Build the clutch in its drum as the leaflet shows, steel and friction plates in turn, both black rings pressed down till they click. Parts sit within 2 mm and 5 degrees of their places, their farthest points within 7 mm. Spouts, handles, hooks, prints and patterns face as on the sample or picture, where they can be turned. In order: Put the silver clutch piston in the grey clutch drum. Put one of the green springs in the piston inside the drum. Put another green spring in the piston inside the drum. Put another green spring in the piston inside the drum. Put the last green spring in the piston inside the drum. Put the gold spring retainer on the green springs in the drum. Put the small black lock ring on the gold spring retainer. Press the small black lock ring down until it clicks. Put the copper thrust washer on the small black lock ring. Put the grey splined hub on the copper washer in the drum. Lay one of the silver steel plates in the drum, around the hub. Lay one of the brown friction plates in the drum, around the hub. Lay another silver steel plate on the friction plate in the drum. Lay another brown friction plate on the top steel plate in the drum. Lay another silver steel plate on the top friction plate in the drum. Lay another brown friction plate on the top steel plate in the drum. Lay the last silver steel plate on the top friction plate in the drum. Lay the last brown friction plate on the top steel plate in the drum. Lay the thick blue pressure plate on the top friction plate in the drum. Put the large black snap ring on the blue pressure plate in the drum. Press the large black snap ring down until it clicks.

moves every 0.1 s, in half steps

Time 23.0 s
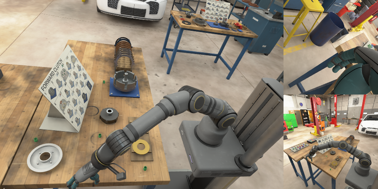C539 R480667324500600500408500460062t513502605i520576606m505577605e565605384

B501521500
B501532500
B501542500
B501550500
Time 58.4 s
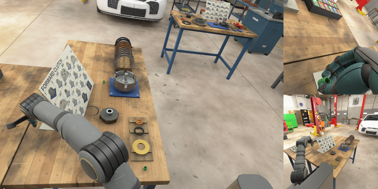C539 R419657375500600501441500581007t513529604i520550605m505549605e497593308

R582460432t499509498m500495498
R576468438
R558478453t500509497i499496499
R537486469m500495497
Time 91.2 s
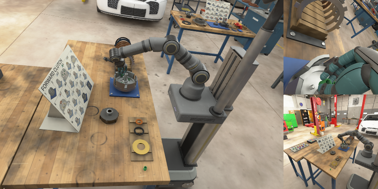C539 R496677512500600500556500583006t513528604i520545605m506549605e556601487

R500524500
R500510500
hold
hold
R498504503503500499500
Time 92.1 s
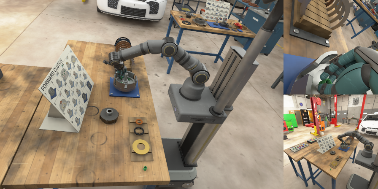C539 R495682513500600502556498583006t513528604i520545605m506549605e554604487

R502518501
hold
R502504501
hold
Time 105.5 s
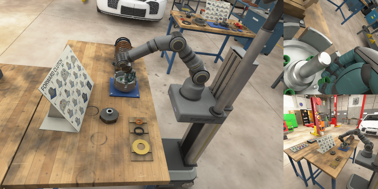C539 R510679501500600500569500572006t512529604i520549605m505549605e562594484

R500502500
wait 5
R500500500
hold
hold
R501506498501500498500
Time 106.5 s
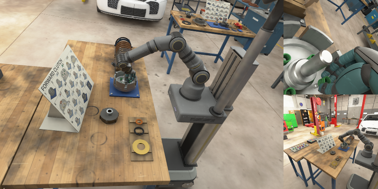C539 R510679501500600500569500572006t512529604i520549605m505549605e562594484

R501512498504500498500
R501518498505500499500
R500522500
R500522500503500499500
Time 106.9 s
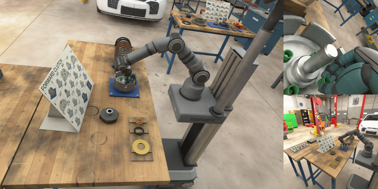C539 R510683501501600502569498572006t512529604i520549605m505549605e561595483

R500520500
hold
hold
hold
Rt500508497i499495498m500496498
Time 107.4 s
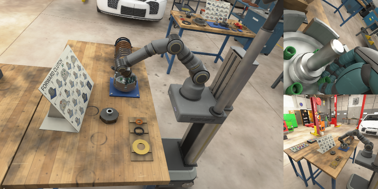C539 R510685501501600503569497572006t512529604i520549606m505549605e559597483

Rt500503499i500498499m500499499
Rt500499500i500501500m500501500
Rt500499500i500501500
Rt500498500i500502500m500502500
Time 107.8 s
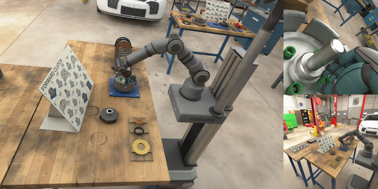C539 R510685501501600503569497572009t512528605i520551606m506550605e559597483

Rt500498500i500502500m500503500
Rt500494500i499506500m500507500
Ri500505500
Rm500504500
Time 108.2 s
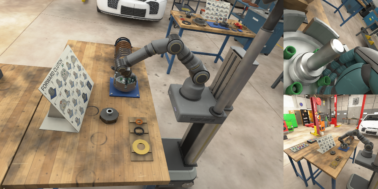C539 R510685501501600503569497572019t512523605i520556606m506555605e559597483

hold
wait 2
R499498502
R499492502
R500486500
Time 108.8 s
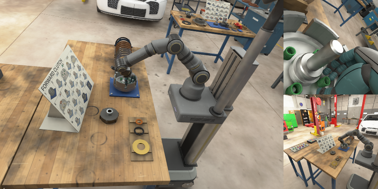C539 R510684501501600503569497572022t512522604i520557606m506557605e560597483

R502470501
R502454501
R499428502
R499410502
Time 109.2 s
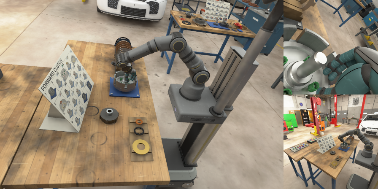C539 R510675501501600503569497572022t512522604i520557606m506557605e562593483

R500402500
R500410500
R500430500
R499454502
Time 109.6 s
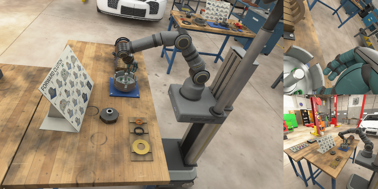C539 R510660501501600503569498572022t512522604i520557606m506557605e567588483

R499476502
hold
hold
hold
R502502489500496500500t500498500i500502500m500502500
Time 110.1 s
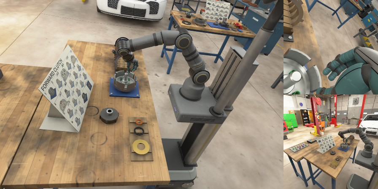C539 R510658501501600503569497572022t512522604i520557606m506557605e568588483

R505504475500490500500t500492500i500508500m500508500
R511508446500482500500t500487500i500513500m500513500
R517512424498474499500t500483500i500517500m500517500
R520516400498464499500t500481500i500518500m500518500
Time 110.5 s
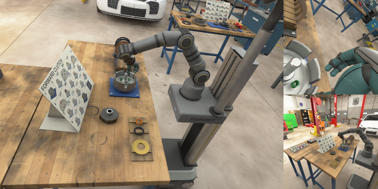C539 R512659493501600503562497579045t512511605i520569606m506569606e570586480

R524520389498460499500t501481499i500518499m500518499
R526520383498458499500t501484498m500515499e517492471
R527520381498458499500i500508499
R524520382497458501500i500504499m500505500
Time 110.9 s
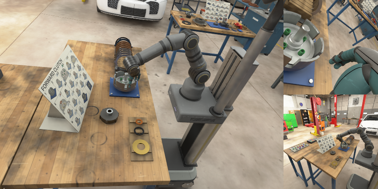C539 R516663472501600502540498592080t513491603i520587605m506588605e573585475

R525520380498456499500
R527520381498458499500
R526520383498458499500
R526520383497458501500
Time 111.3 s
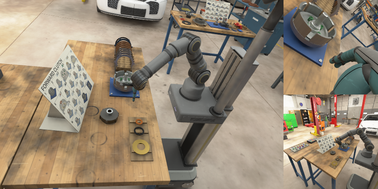C539 R520667451501600502514498599080t513489603i520588605m506590605e574586467

R524520382497458501500
R526520383498458499500
R526520383498458499500
R526520383498456499500e496534451
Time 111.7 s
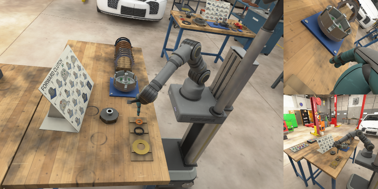C539 R525670429501600502488499599080t513489603i520588605m506590605e574591458

R524520382497456501500
R523520383497458501500
R525520384497458501500
R525522384497458501500
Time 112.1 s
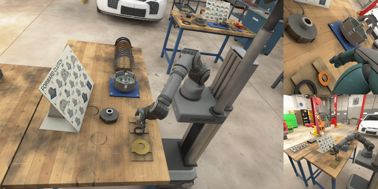C539 R529674408500600501462499593080t513489603i520588605m506590605e575598449

R524528389498458499500
R520546407498466499500
R514560434500476500500
R507558465499486502500
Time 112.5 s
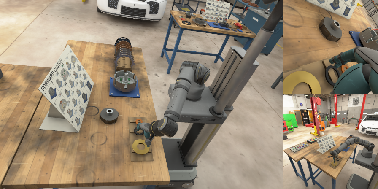C539 R532681390501600501443500582080t513489603i520588605m506590605e577609439

R502544485
R499524497
hold
hold
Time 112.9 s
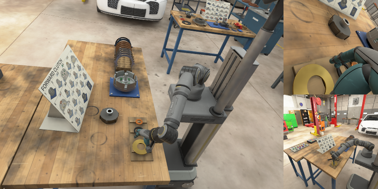C539 R533688388500600501441500581080t513489603i520588605m506590605e577612437

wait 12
Rt500503501i498502499m498502500
Rt500499500i499508497m498504500
Ri499507497
Ri500507497
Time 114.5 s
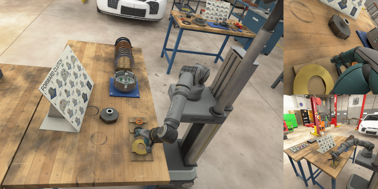C539 R533688388500600500441500581080t513489603i519592603m504593605e577612437

Ri500507497
Ri501507497
Ri501507496
Ri501507496
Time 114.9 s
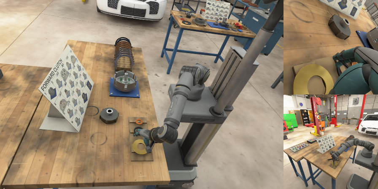C539 R533688388500600500441500581080t513488603i519599600m504594605e577612437

Ri500508495
Ri500506496
hold
hold
R499508502
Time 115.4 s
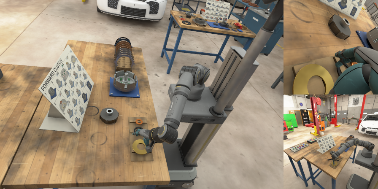C539 R533688388500600500441500581080t513488603i520604596m504594605e577612437

R499518502
R499528502498500499500
R499532502
R499530502
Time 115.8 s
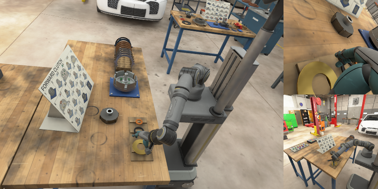C539 R533692388500600500441500581080t513488603i520604597m504594605e576614436

R499526502
hold
hold
hold
